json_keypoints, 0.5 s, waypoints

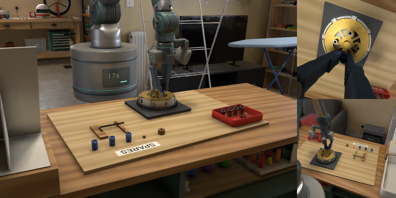R 523 43 106, 0 0 -100, 0 100 0, 17. Base. Camera 1462 -563 431, -82 47 -32, 49 87 1
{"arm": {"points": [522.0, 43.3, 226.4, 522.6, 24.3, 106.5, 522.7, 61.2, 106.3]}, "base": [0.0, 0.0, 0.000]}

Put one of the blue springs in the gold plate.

{"arm": {"points": [522.7, 43.1, 214.3, 523.3, 32.6, 94.4, 523.4, 52.6, 94.3]}, "base": [0.0, 0.1, 0.000]}
